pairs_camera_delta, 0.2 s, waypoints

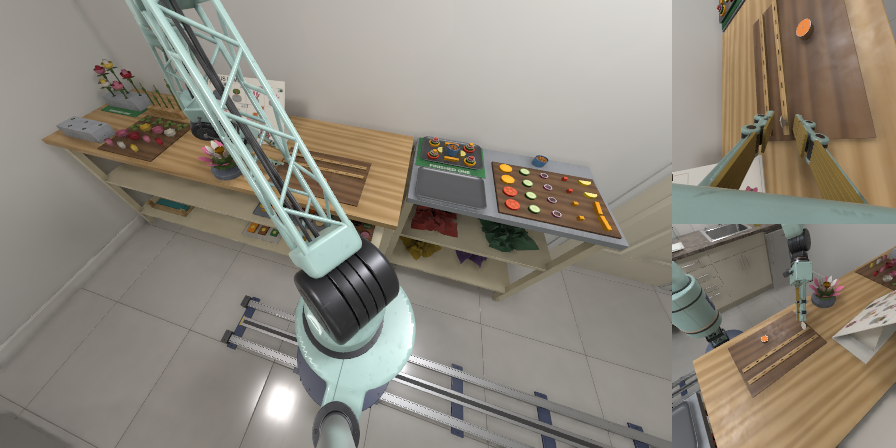R -258 -313 1038, 55 8 83, -42 89 19, 39. Base. Camera 745, 0 -58 -81

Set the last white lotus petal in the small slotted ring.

position x=+4 y=-5 z=-2 rotation rx=+4.0 ry=-2.9 rz=+21.8 | base forward=+0 left=+0 turn_left=+0.0
